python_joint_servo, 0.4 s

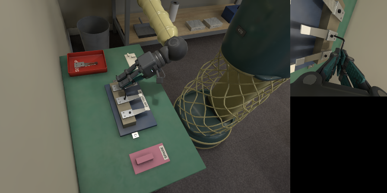R joints 85 22 86 112 22 85 -1, 794 115 103, 87 7 -49, 49 7 87, 3. Torso joints 633. Camera 891 522 605, -26 -52 -81, -95 30 11
arm.servo_j([1.478, 0.382, 1.500, 1.960, 0.388, 1.479, -0.009])
arm.gripper.move(0.003)
torso.move(0.633)

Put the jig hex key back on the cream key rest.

arm.servo_j([1.485, 0.383, 1.504, 1.963, 0.396, 1.481, -0.011])
arm.gripper.move(0.000)
